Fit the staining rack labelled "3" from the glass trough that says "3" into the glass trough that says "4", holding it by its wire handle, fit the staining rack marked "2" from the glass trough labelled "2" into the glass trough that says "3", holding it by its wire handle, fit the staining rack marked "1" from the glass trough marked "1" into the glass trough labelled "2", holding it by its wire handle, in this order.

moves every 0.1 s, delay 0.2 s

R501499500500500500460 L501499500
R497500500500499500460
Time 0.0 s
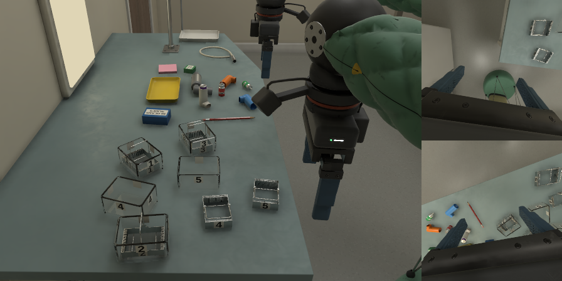C534 R536595478500600500489500401110e616555574 L537586349500600500511500599110e594547237

R492503499500497500460
R483508497500495500460
R474513495500492500460
R466517493500489500500
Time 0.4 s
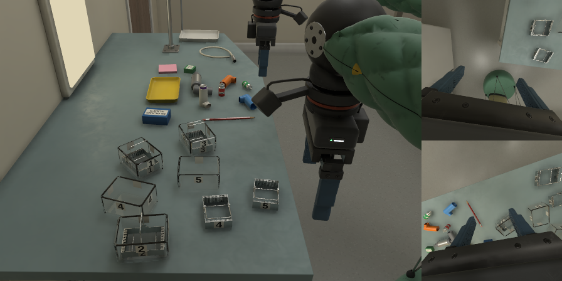C534 R533597478500600500492500400070e615555573 L537586349500600500511500599110e594547237

R460520493500488501500
R457522492500487501500
R456523492500486501500e469508473
R458524493500487501500e470508472
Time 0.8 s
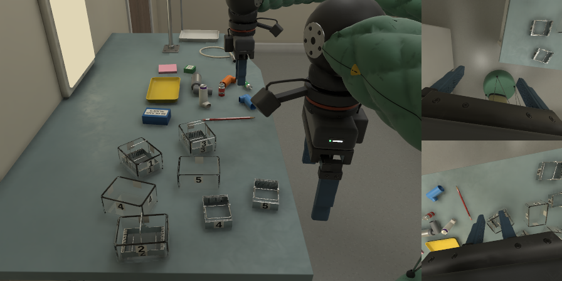C534 R517605475500600500508500400030e606559567 L536586349500600500511500599110e594547237

R457525493500486501500
R463526494500487501500
R471525495500489501500
R481523497500492501500
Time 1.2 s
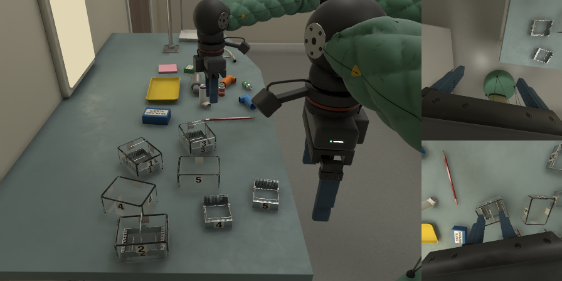C534 R500615472501600500526500404030e595563556 L537586349500600500511500599110e594548237

R491518498500494501500
R497510500
R500503501
R501500501 L501498501
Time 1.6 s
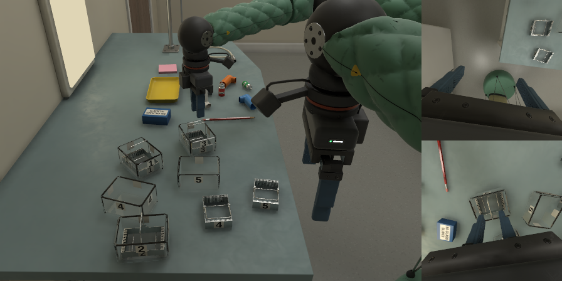C534 R490626470501600500539500408030e589567550 L537586349500600500511500599110e594547237

hold
hold
hold
R501498501500499500500
R502497502
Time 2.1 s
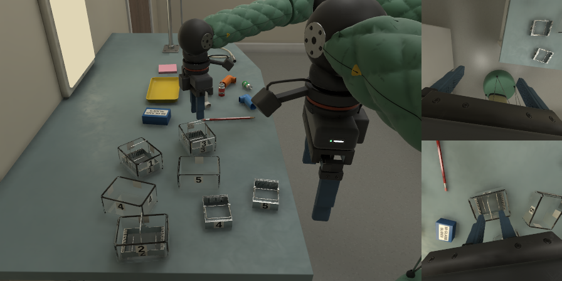C534 R490626470500600500539500408030e589568550 L536586349500600500511500599110e594547237

hold
hold
hold
R501503501
R500508501
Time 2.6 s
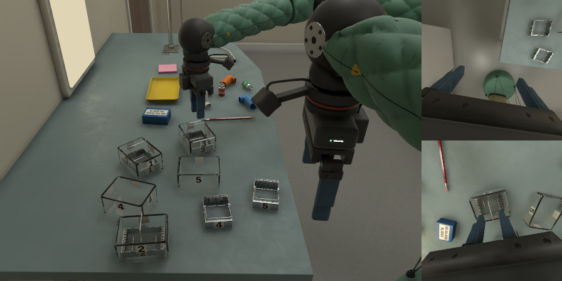C534 R491626470500600500540500408030e589568550 L537586349500600500511500599110e594547237

R499514501
R498518501
R499520501499501501500
R500519501
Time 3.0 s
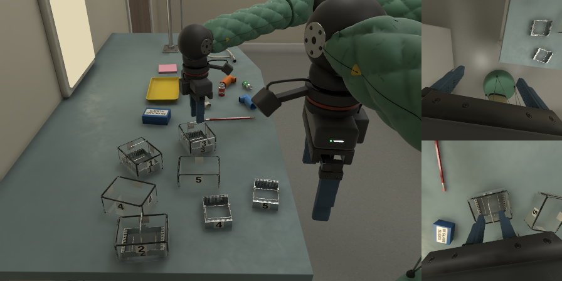C534 R490631470500600500540500408030e589569550 L537586349500600500511500599110e594547237

R501516501500500500500
R501511501
R501504500
hold
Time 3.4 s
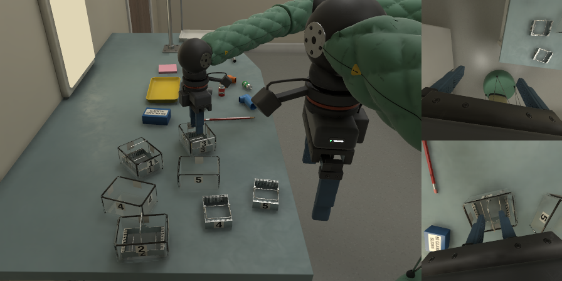C534 R490639471500600500540500408030e589574549 L537586349500600500511500599110e594547237

hold
R501498501500500500470
hold
hold
hold
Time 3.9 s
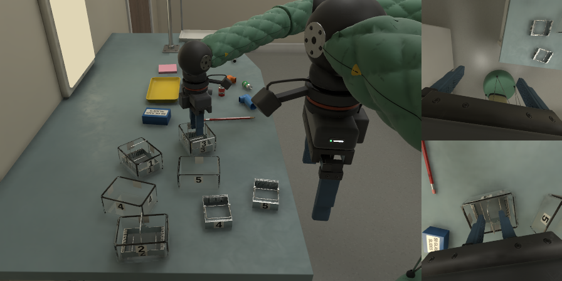C534 R490640471500600500540500408030e589574549 L537586349500600500511500599110e594547237

hold
hold
R501497501
R501493501
R501487500
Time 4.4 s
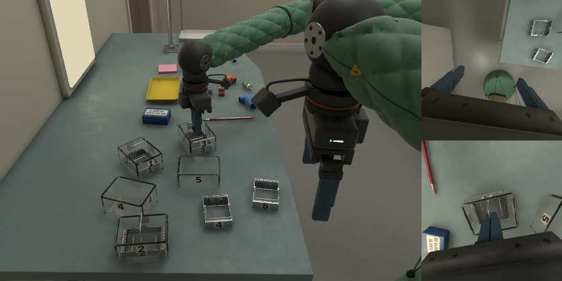C534 R490640471500600500540500408001e589574549 L536586349500600500511500599110e594547237

R501480500
R501473501
R501470501
R501472501
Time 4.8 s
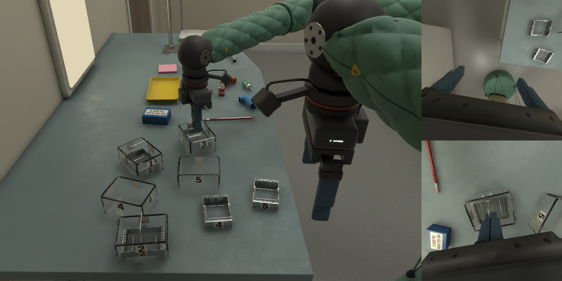C534 R490636471500600500540500408001e589572549 L536586349500600500511500599110e594547237

R501478501
R501484501
R501492501
hold
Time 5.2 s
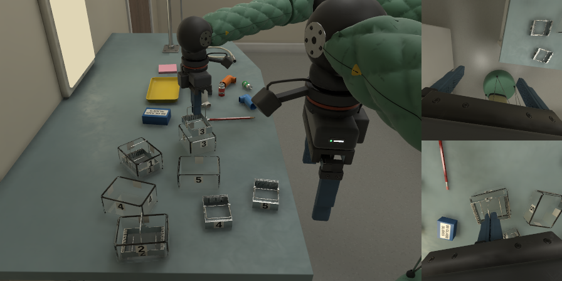C534 R490624471500600500540500408001e589567550 L537586349500600500511500599110e594547237

R501498500
hold
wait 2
R501494500500503500500
R500490499500507500500
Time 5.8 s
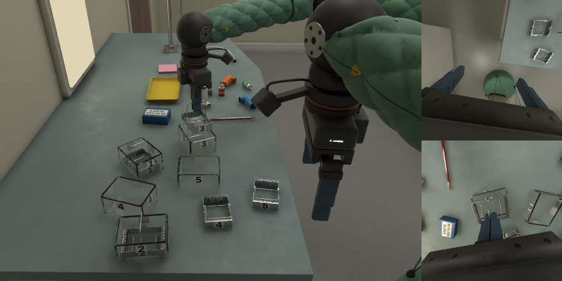C534 R490623471500600500540500408001e589567550 L536586349500600500511500599110e594547237

R497487495500512501500
R495485489500516501500
R491486482499521500500
R487490476499525500500
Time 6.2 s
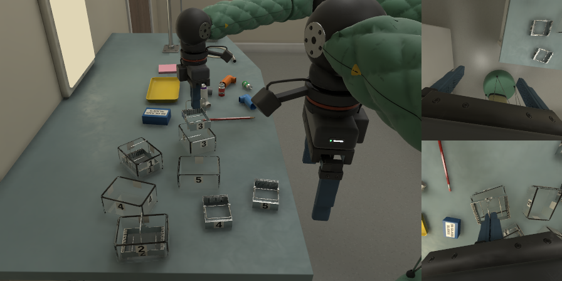C534 R489619469500600500530500405001e588565549 L537586349500600500511500599110e594547237

R485494472500527500500e477497469
R484496471500528500500
R484496470500529500500
R484497470500529500500
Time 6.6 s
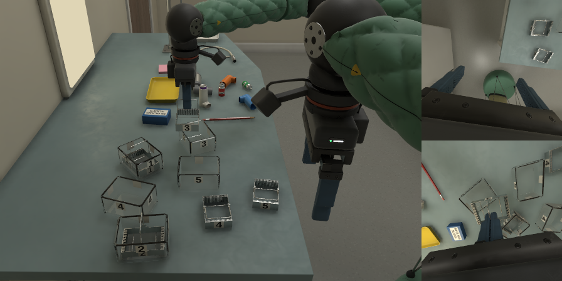C534 R484616461500600499500499400001e582563540 L536586349500600500511500599110e594548237

R485498471500529501500
R485498472499528501500
R484498471499528500500
R484498471500528500500
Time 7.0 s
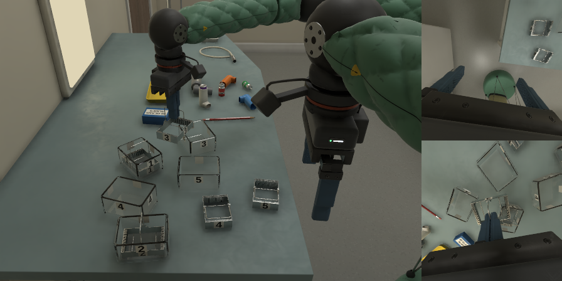C534 R477615448500600500458500409001e574563528 L536586349500600500511500599110e594548238

R484498470500529501500
R484498470500529501500
R484498471500528500500
R484498471500528500500
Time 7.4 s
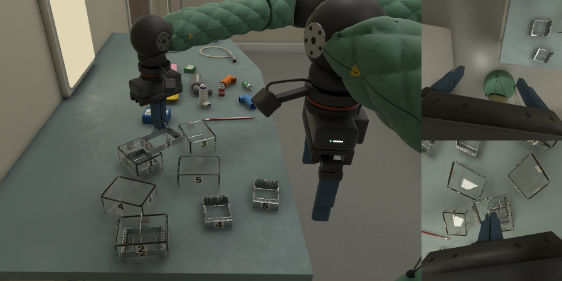C534 R468615433500600499420500440001e567563514 L536586349500600500511500599110e594548238

R484499470500529501500
R485500470500528501500
R485502472500528501500
R487506475500526501500
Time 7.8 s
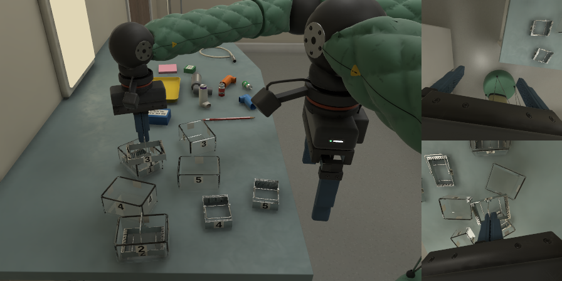C534 R461615420500600500402500479001e562562498 L536586349500600500511500599110e593548238

R490510480499522501500
R493511487499518501500
R497509494500513500500
R500507498500509500500
